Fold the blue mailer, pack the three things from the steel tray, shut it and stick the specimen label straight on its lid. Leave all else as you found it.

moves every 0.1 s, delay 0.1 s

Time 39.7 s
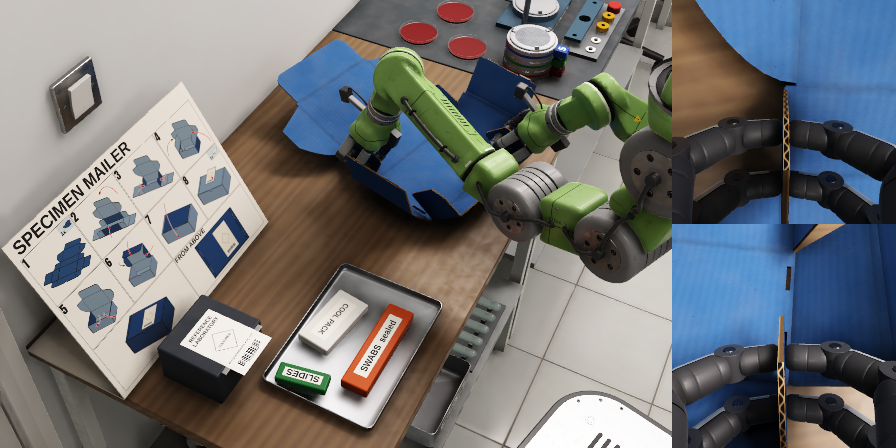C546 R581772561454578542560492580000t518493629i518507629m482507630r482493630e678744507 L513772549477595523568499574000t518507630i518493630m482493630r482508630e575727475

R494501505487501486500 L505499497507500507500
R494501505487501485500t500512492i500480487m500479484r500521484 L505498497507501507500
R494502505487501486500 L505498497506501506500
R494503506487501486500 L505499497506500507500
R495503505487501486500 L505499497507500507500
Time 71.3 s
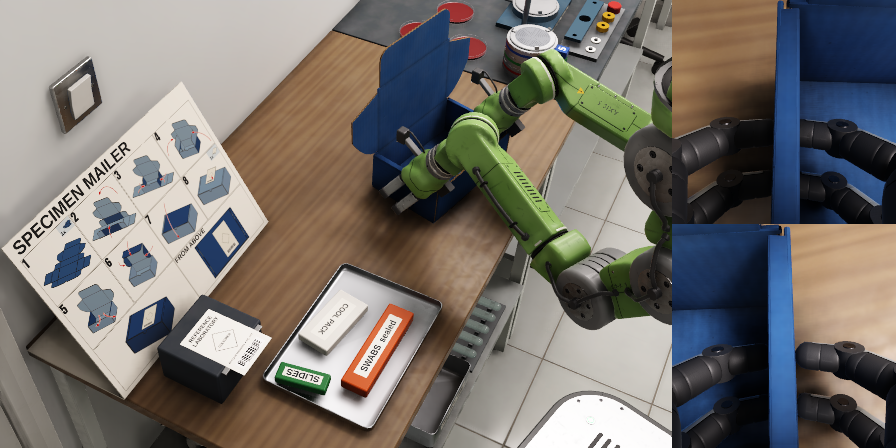C546 R566779575458584535567503574013t519486631i518515631m482515631r482486631e658741517 L530778534459583538567499575004t519509630i518489630m482489630r482509630e597742448

R501505503505500501500m500507499 L499506502t500501500i500499500m500499500r500501500
R500502502 L498503502501500503500t500501500
R500499502 L498500501t500502500i500498500m500498500r500502500
R500496502 L498497501501500502500t500502500i500498500m500498500r500502500
R501493501 L499493500t500506500i500495500m500495500r500506500
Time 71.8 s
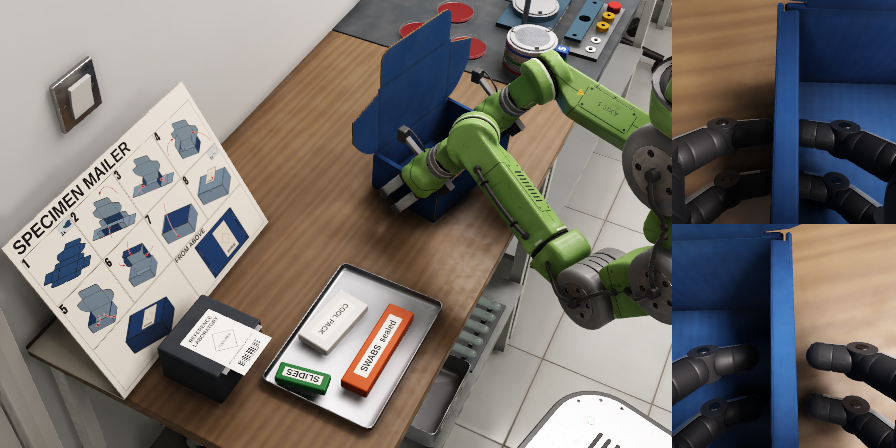C546 R566778575458583537567500575027t518478631i518521631m482522631r482478631e658741516 L530778534458583537567500575008t519511630i518487631m482487631r482511631e597742447

R501486500 L500486500t500510501i500491500m500491500r500510500
R501480499 L501480499i500493500m500493500r500509500
R501477499 L501477499t500504500
R502479499 L501479499
R501487500 L501487499
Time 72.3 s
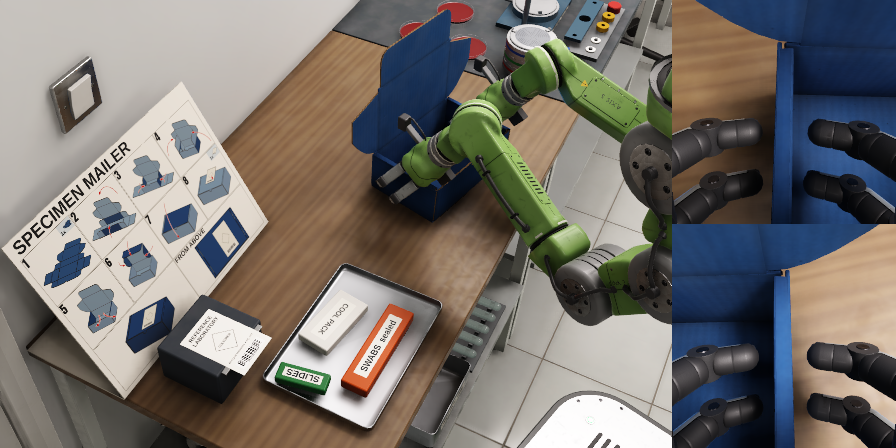C546 R566770576457582538567500575028t518478631i518522631m482522631r482478631e658740516 L530770534457582538567500575027t519521631i518479631m482479631r482521631e597740448

R500496500
hold
L500500500
hold
hold
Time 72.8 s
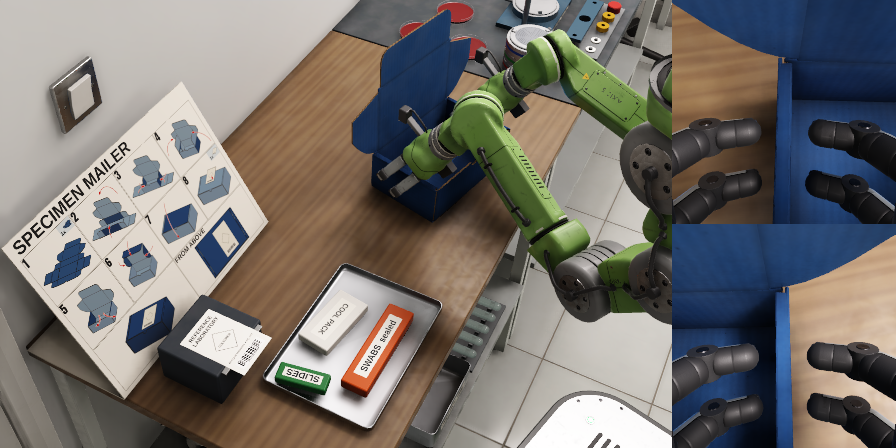C546 R566767576457582538567500575028t518478631i518522631m482522631r482478631e658739517 L530767534457582538567500575027t519522631i518478631m482478631r482522631e596740449

R502500499 L501499499
R503499498 L502499498
hold
hold
R501500499
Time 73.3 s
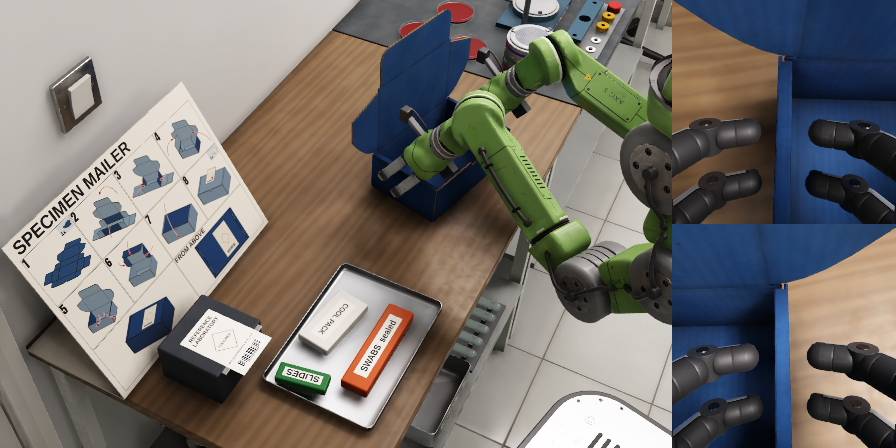C546 R567767575457582538567500575028t518478631i518522631m482522631r482478631e658739516 L530767534457582538567500575027t519522631i518478631m482478631r482522631e597740448

hold
L500499500
R501495499 L500495500
R501488499e498490501 L501488499e499489501
R501480499e498481501 L501480499e500480500
R500474500e498476501 L501474499e499476501
R501472499e498476501 L501472499e499476502
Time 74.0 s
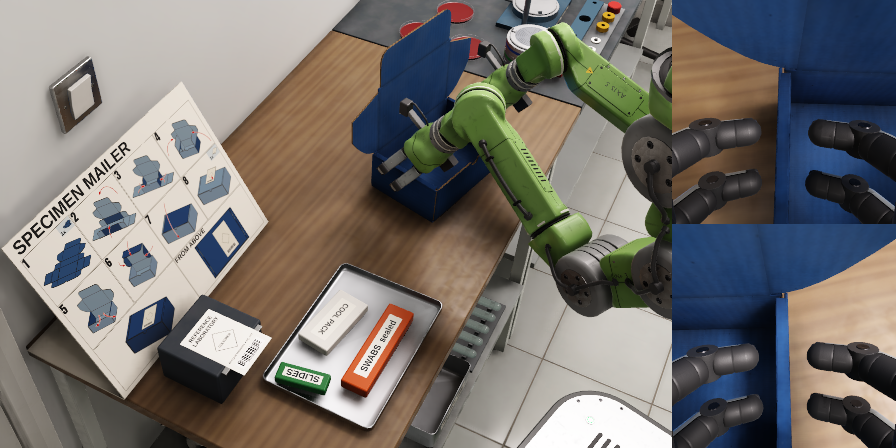C546 R567762575457582538567500574028t518478631i518522631m482522631r482478631e658735516 L530762534457582538566500575027t519522631i518478631m482478631r482522631e596735449

R501474499e498476501 L501474499e499476501
R500477499e499477501 L501477500e499477501
R500481500e500478500 L500481500e500478500
R501488500e501483500 L500488499e500483499
hold
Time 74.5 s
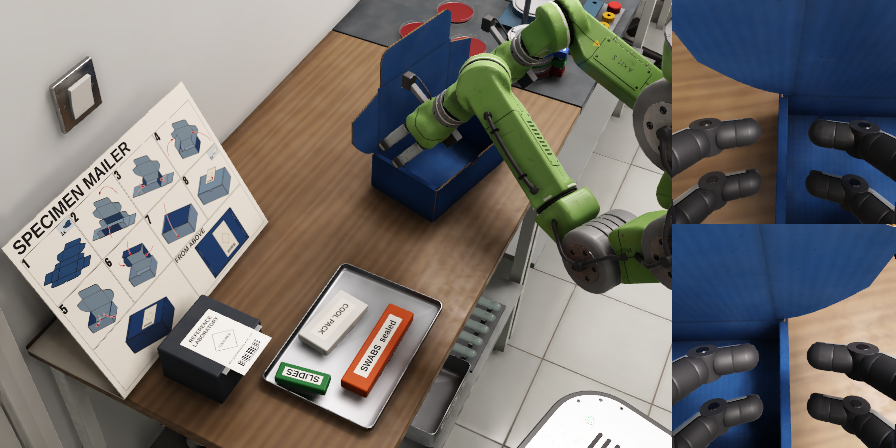C546 R566748575457582538567500575028t518478631i518522631m482522631r482478631e658720517 L530748534457582538567500575027t519522631i518478631m482478631r482522631e596721449

R501500499
hold
hold
L501499500
Lt500502502i500498502m500498502r500501502
Lt500511510i500488510m500489510r500511510
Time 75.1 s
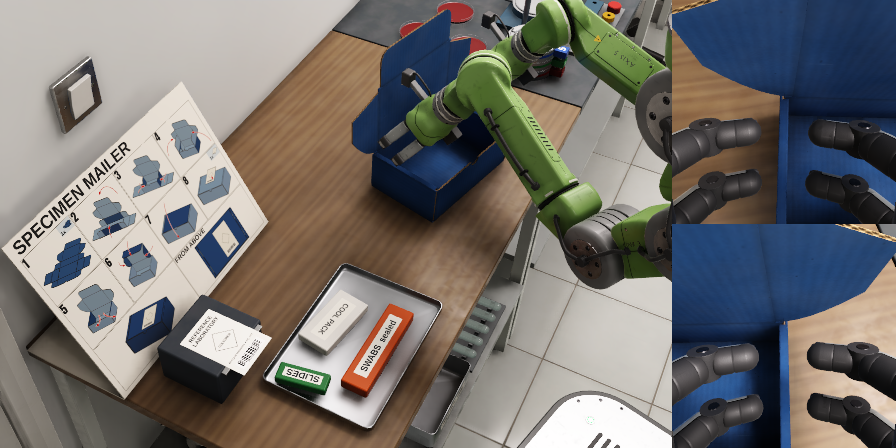C546 R567748575457582538567500575028t518478631i518522631m482522631r482478631e658720516 L530748534457582538567500575027t519522631i518478631m482478631r482522631e597721449

R501499499 Lt500527515i500470516m500470516r500529516
Lt500541513i500457513m500457513r500543513
Lt500537505i500462505m500462505r500538505
hold
Lt500510498i500491498m500491498r500509498
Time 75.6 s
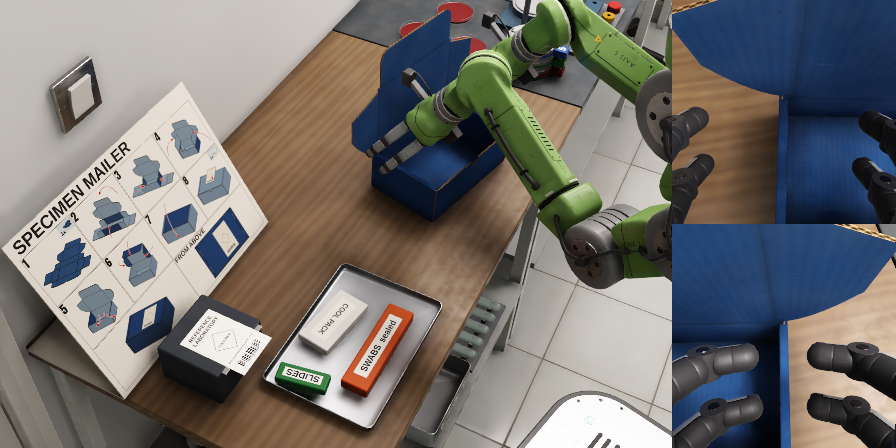C546 R567748575457582538567500575028t518478631i518522631m482522631r482478631e658720516 L530748534457582538567500575112t519564648i518435648m482435648r482565648e597721449

Lm500497499r500503499
Li500499500
hold
R502497500498504500500 L500498492501494498500t500491500i500506500m500506500r500495500
R503493502493511499500 L498496476502481493500t500486500i500512500m500511500r500489500
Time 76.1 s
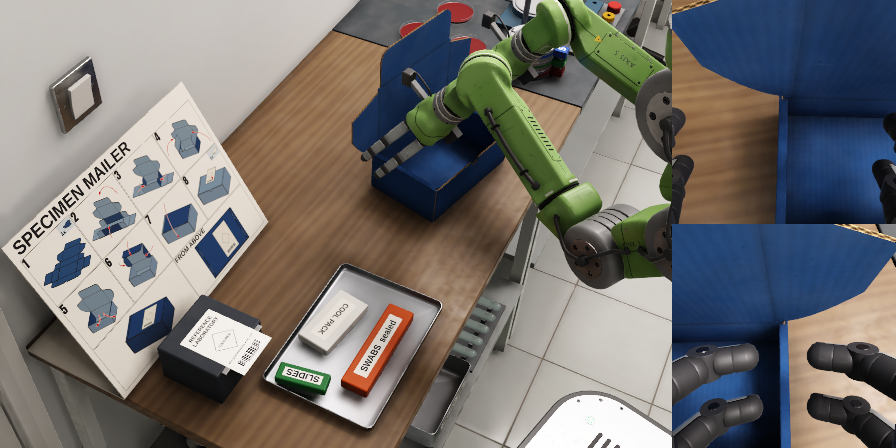C546 R567748575457582538567500575028t518478631i518522631m482522631r482478631e658720516 L530748534457582538567500575126t519574646i518426647m482426646r482574646e597721449

R504490504489517499500 L496495464503470490500t500488500i500511500m500512500r500488500
R505489504487519499500 L495495460504466489500t500492500i500511500m500511500r500489500
R506489504487519499500 L495496459504466489500t500495500i500511500m500512500r500489500
R506488505488519499500 L496499459504466488500t500496500i500511500m500512500r500488500
R506489505488519499500 L496501459503466488500t500495500i500511500m500512500r500489500
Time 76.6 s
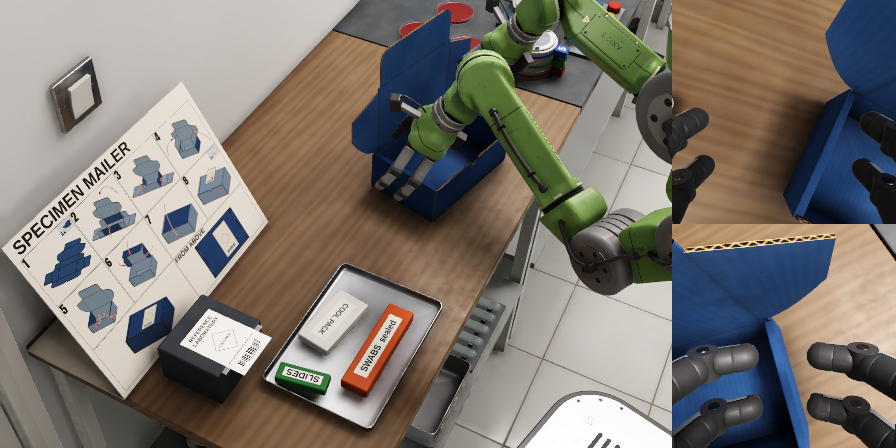C546 R569743577470590531587512548028t518478631i518522631m482522631r482478631e649715522 L528746514457588520515485598095t519556646i518445647m482446647r482555647e598720444

R505489505487519499500 L495502459503466488500t500494500i500511500m500512500r500488500
R505489505487519499500 L495503458503466488500t500492500i500511500m500512500r500488500
R505489504488519499500 L495503458503465488500t500492500i500512500m500512500r500488500
R506489505488519499500 L495502458503465489500t500491500i500512500m500511500r500488500
R506489505487519499500 L495502458503466489500t500491500i500505500m500505500r500495500
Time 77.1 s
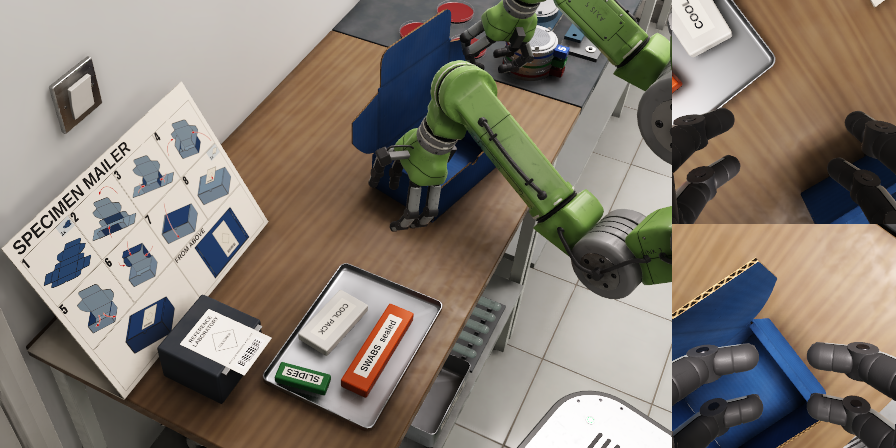C546 R572738580480596520597518515028t518478631i518522631m482522631r482478631e643710528 L525748494469595505458481589070t519547647i518461647m482462647r482538647e597718443

R507489505487519499500 L495503458503466488500t500490500i500505500m500504500r500495500
R506489505488519499500 L495503458503466488500t500496500i500502499r500498499
R506490505488519498500 L495503458503466488500t500495500i500512498m500512498r500488498
R506489505487519499500 L495503458503466488500t500498500i500502500m500501500r500499500
R506490505487519499500 L491503461503466491500t500495500
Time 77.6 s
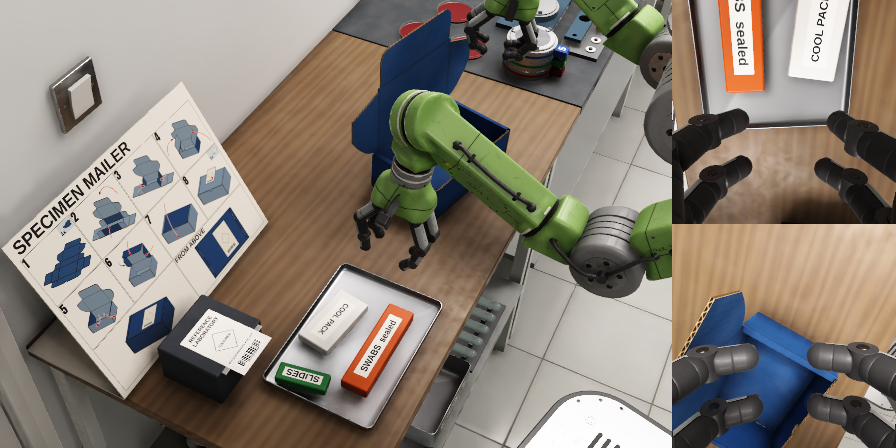C546 R575733582486599503596514475028t518478631i518522631m482522631r482478631e638702536 L523749472490599498411491544049t519535647i518471646m482472646r482529646e594715441

R507490505488519499500 L485504466502466494500
R507490505488519499500 L480506471501466497500
R507490505487519499500 L477506475500465499500
R503490507489516499500 L475507477499464500500
R497493509493510500500 L474507477499465501500
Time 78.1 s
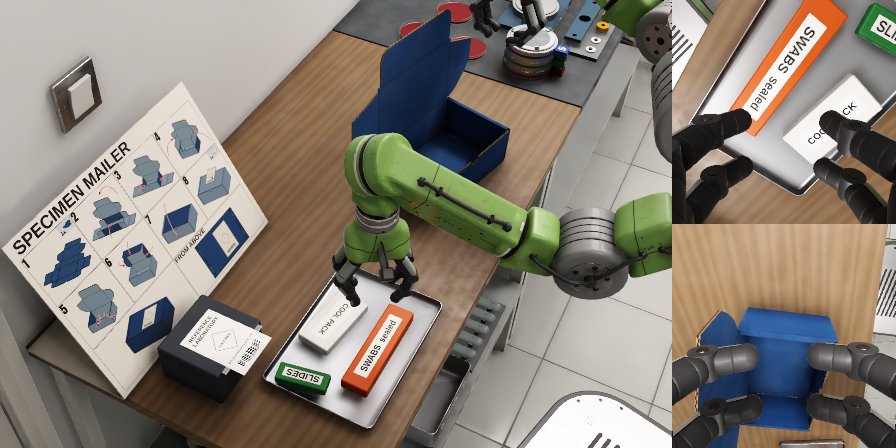C546 R578728585486598484581502441028t518478631i518522631m482522631r482478631e637694543 L515752454501600501402501481044t519531647i518470647m482470647r482530647e586715440

R491496511497504500500 L474507476499465501500
R487497513 L474506476499465501500
R485497513 L475506477500465500500
R485497513 L475507477500465500500
R486497514e491472508 L475510478499467501500
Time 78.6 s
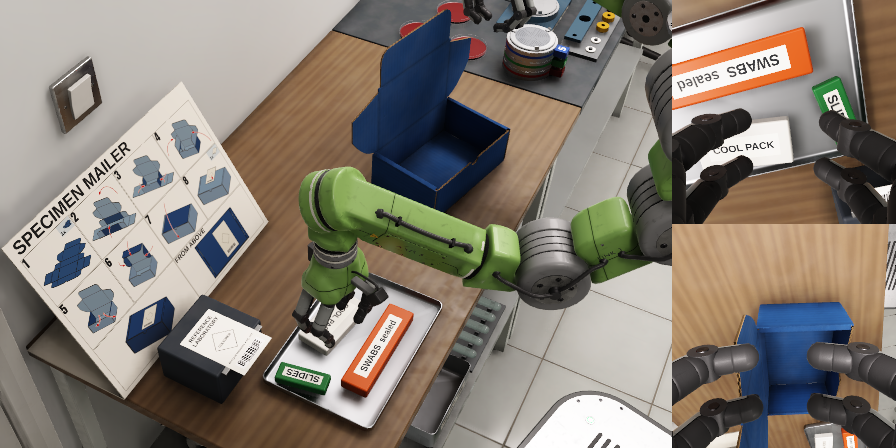C546 R572726591485597479575497434028t518478631i518522631m482522631r482478631e632690551 L500757442501600500434501424044t519531647i518470647m482470647r482530647e573719438

R487497514 L476515482499473501500
R489497510501501501500 L481515488500482501500
R495499505 L492508494500492501500
L499501499
L503499500500500501500
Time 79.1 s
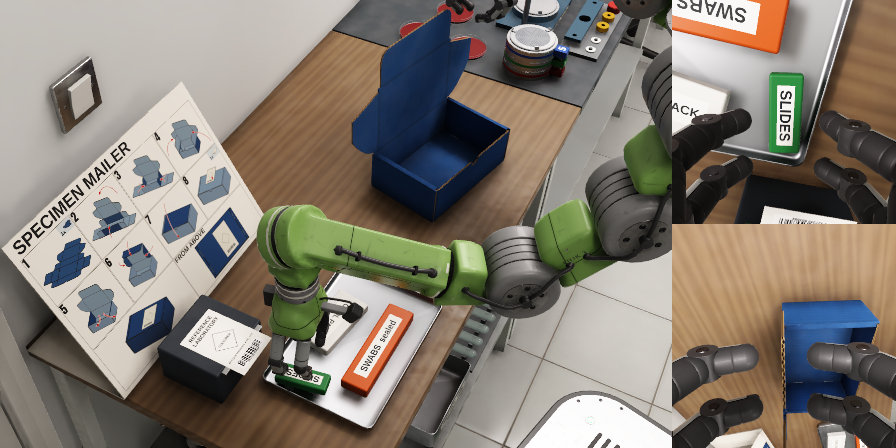C546 R565725597485597479575497433028t518478631i518522631m482522631r482478631e627681555 L489763434501600500471500404044t519531647i518470647m482470647r482530647e563719435

hold
L502499500
hold
L501499501
hold
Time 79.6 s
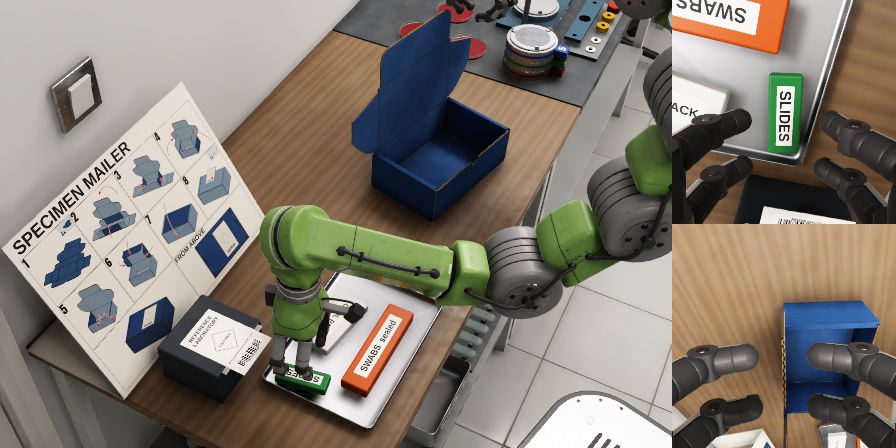C546 R565725597485597480575498433028t518478631i518522631m482522631r482478631e627681555 L489763434500600500471500404044t519531647i518470647m482470647r482530647e564720435

hold
hold
L501514499i500499500m500499500r500501500
L500530499500501500500
L500530500i500499500
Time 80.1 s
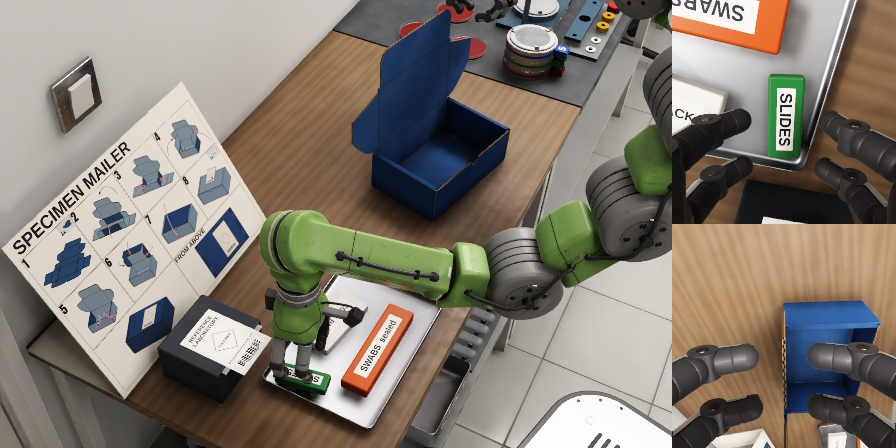C546 R565725597485597480575498433028t518478631i518522631m482522631r482478631e627681555 L489768434501600500471500404045t519531647i518470647m482470647r482530647e564720435

L501522501t500497500i500503500m500503500r500497500
L503511503i500505499m500505499r500496499
L504503505t500493499i500510498m500511498r500490498
L504500506t500498500i500502500m500502500r500498500
L503500505t500501500i500498501m500498501r500501501
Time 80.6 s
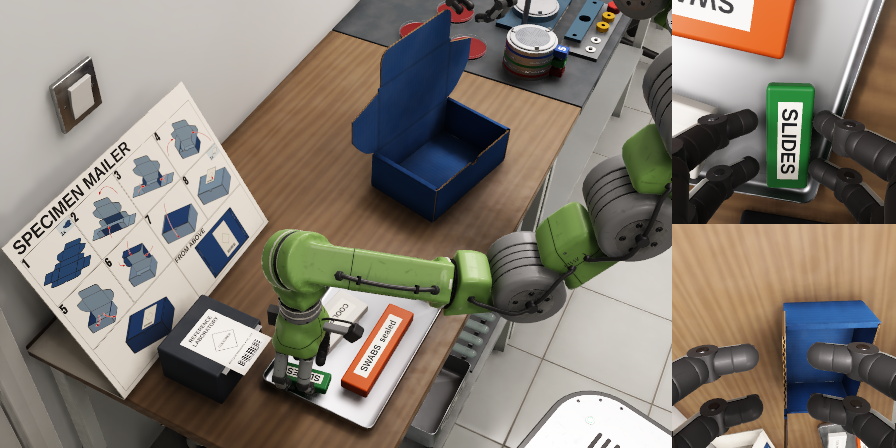C546 R565725597485597480575498433028t518478631i518522631m482522631r482478631e627681555 L490776435500600500470500405033t519525646i518476645m482477646r482525645e566723436

L502502503i500496501
L501504501
L501503500
Lm500499500
hold
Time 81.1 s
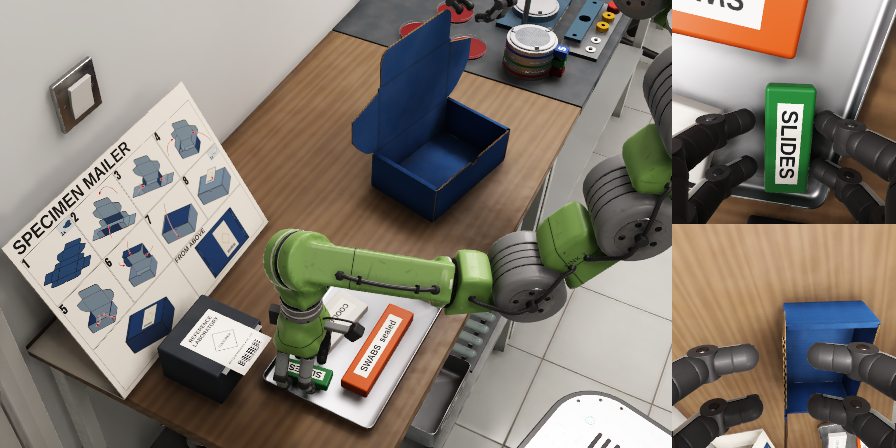C546 R565725597485597480575498433028t518478631i518522631m482522631r482478631e627681555 L490778436500600500470500405039t519528646i518473646m482473647r482527647e567723436

Lt500498500i500503500m500503500r500497500
Lt500495500i500505500m500505500r500495500
Lm500505500
Lt500496500i500505500m500505500r500495500
Lt500495500i500505500m500502500r500495500
Lt500498500i500503499m500504499r500496499
Lt500494498i500510497m500511497r500490497
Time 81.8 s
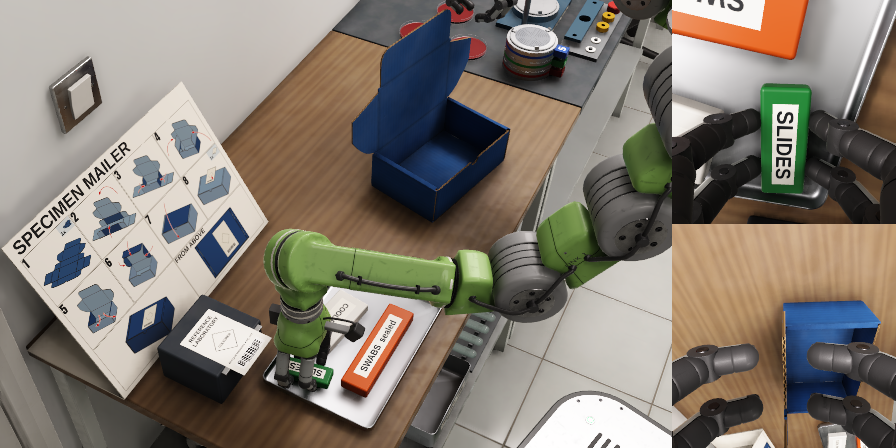C546 R565725597485597480575498433028t518478631i518522631m482522631r482478631e627681555 L490777436500600500470500405029t519522647i518477647m482477647r482522647e567723436

Lt500490496i500516494m500517494r500484494
Lt500489496i500517494m500518493r500483494
L501494500r500484494
L501487500
L501472499m500516494
L501461500
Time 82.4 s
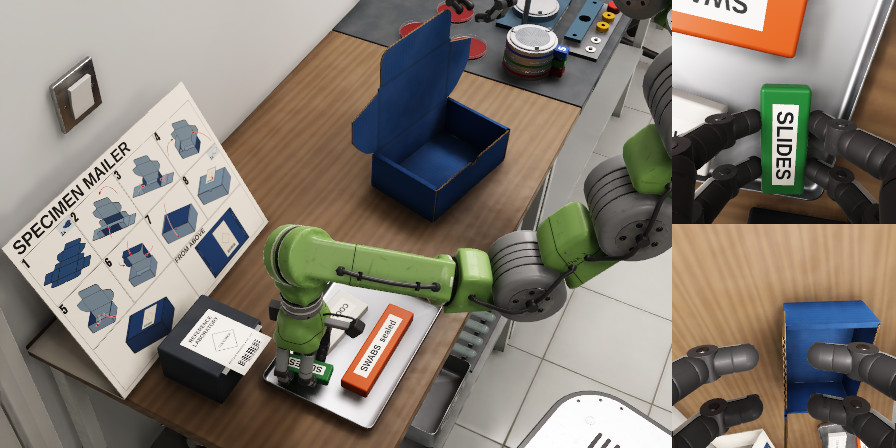C546 R565725597485597480575498433028t518478631i518522631m482522631r482478631e627681555 L490774436500600500470500405027t519522646i518479646m482479646r482521646e566723436

L501470500
L501488500500500500500
hold
L501499500
L503498503500501500500
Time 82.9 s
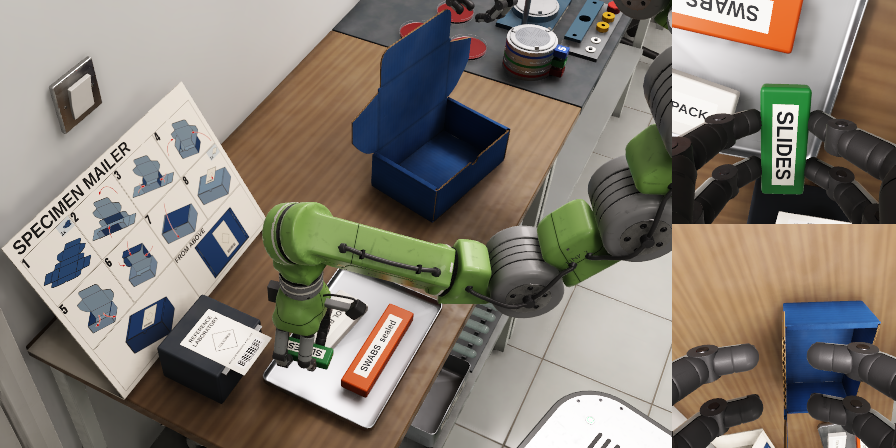C546 R565725597485597480575498433028t518478631i518522631m482522631r482478631e627681555 L490765436500600500470500405027t519522646i518479646m482479646r482521646e565720436

L510495520500504500500
L518492539500507500500
L522490549500509500500
L522489551500509500500
L522489550500509500500
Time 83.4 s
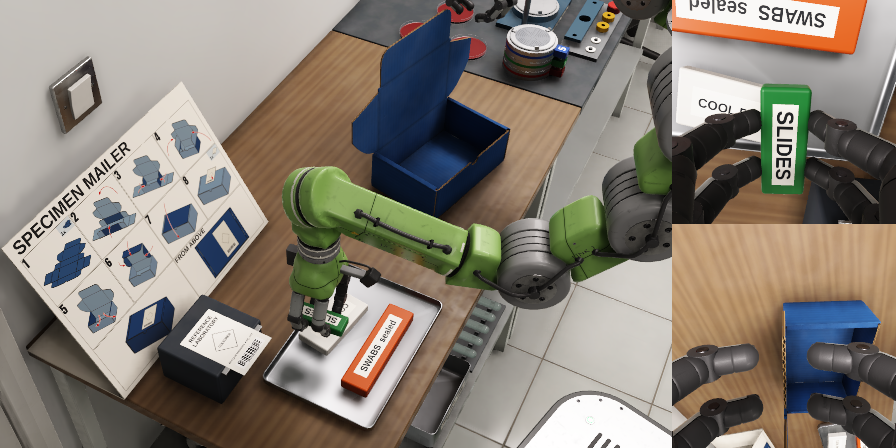C546 R565725597485597480575498433028t518478631i518522631m482522631r482478631e627681555 L497761453500600500460500408027t519522646i518479646m482479646r482521646e569721441

L522490549500509500500
L521491548501509499500
L521491548501509499500
L521490548501509500500
L522490549500509500500
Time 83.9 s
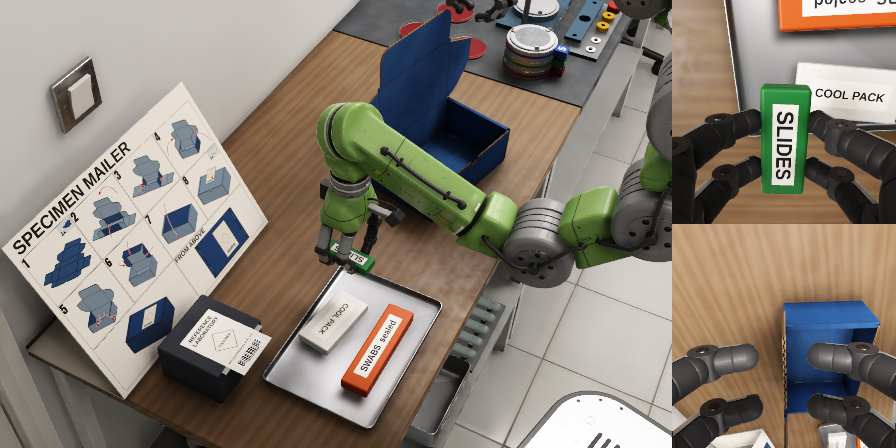C546 R565725597485597480575498433028t518478631i518522631m482522631r482478631e627681555 L509756483500600500443500418027t519522646i518479646m482479646r482521646e574720451

L522490549500508500500
L522490548501508500500
L525492546501506499500
L529495544501504499500
L532497542501502500500
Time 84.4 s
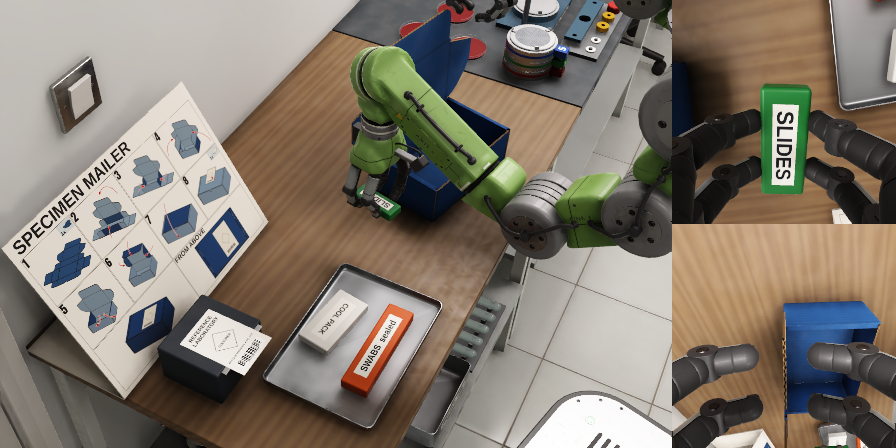C546 R565725597485597480575498433028t518478631i518522631m482522631r482478631e627681555 L520752506500600499434499425027t519522646i518479646m482479646r482521646e575717460

L534498542
L535499541
L534499541
L532501540
L528505537
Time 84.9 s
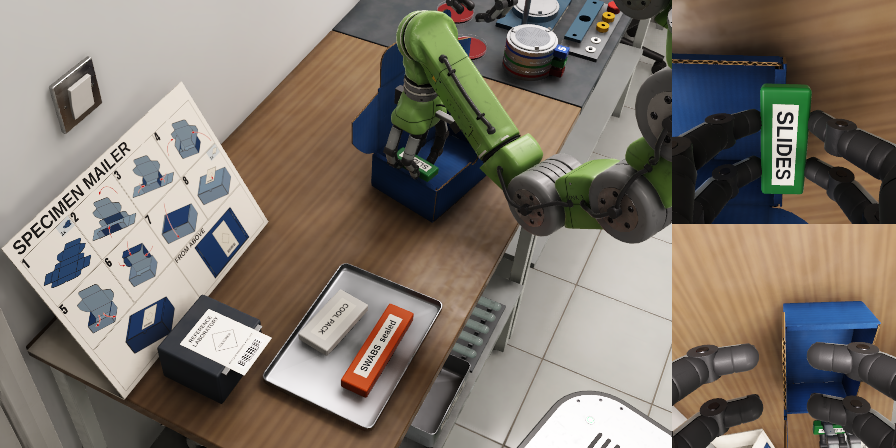C546 R566725597485597480575498433028t518478631i518522631m482522631r482478631e627681555 L537752530500600499433499425027t519522646i518479646m482479646r482521646e579717470

L521513532
L513520525
L505527516
L499533508
R501499498 L497536503
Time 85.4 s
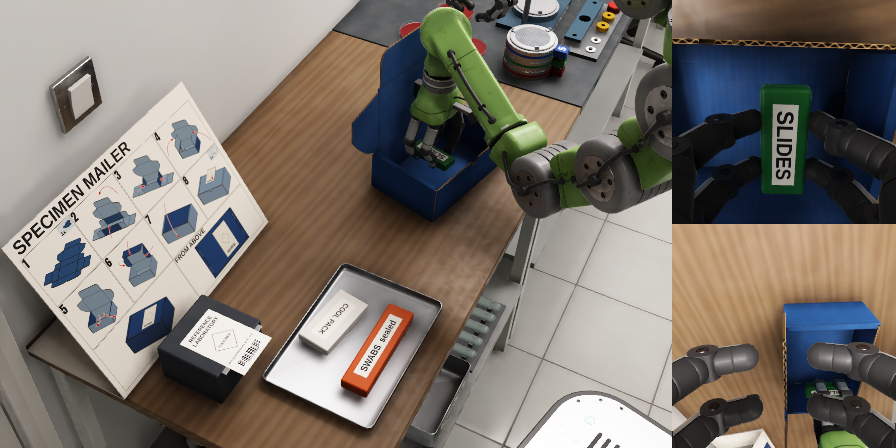C546 R566725597485597480575498433028t518478631i518522631m482522631r482478631e627681555 L545765545500600499433499425027t519522646i518479646m482479646r482521646e581718479

L497536500
L498527498
L499517498t500492497i500512496m500512496r500488496
L500508498t500497499i500504499m500504499r500496499
L500502498t500501500i500499500m500499500r500501500
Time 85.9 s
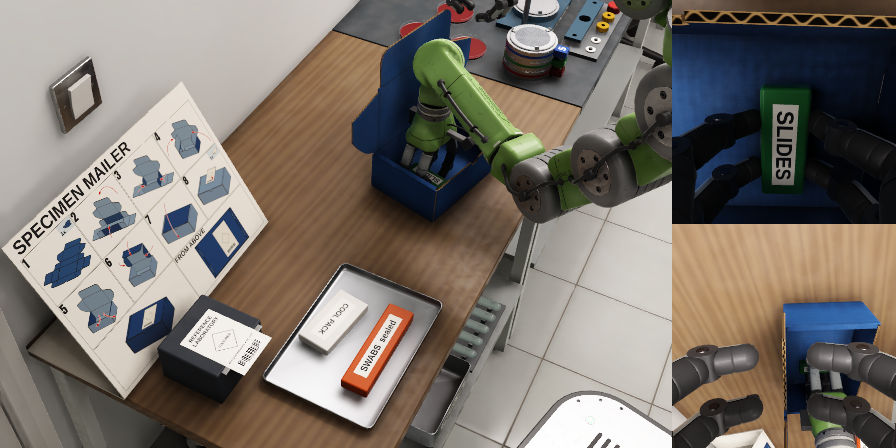C546 R566725597485597479575498433028t518478631i518522631m482522631r482478631e627682555 L544778545500600500433500425028t519522646i518478646m482478646r482522646e582719478

Lt500501500i500499500m500499500r500501500
Lt500502500i500498500m500499500r500502500
Lt500502500i500498500m500498500r500502500
Lt500505500i500495500m500495500r500505500
Lt500504500
hold
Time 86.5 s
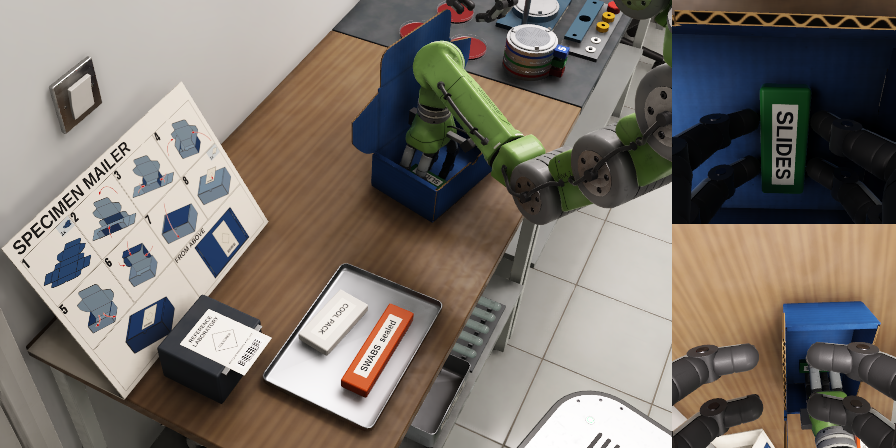C546 R566725597485597479575498433028t518478631i518522631m482522631r482478631e627681555 L544778545500600500433500425035t519526646i518475647m482475647r482525647e582720477

hold
L500498499
L500492499
L500485499
L501476499
